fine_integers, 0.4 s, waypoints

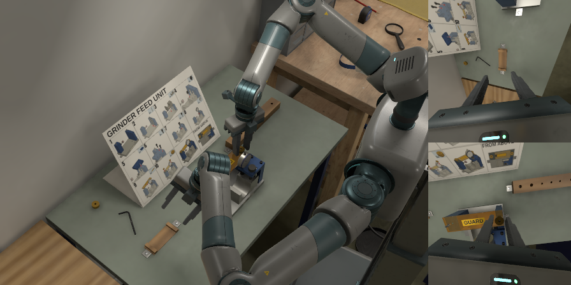R 493 48 124, 0 0 -100, -43 -90 0, 34. L 528 410 188, 37 13 -92, -93 1 -37, 66. Camera 72 1131 1487, 28 -59 -76, -88 -48 4
49309,4782,12406,30608,-6951,1,3419,52795,41039,18805,-19690,19448,-2420,6576

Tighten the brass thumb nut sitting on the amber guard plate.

49331,4766,12319,30213,8657,55,3419,52787,41052,18815,-19690,19446,-2419,6576
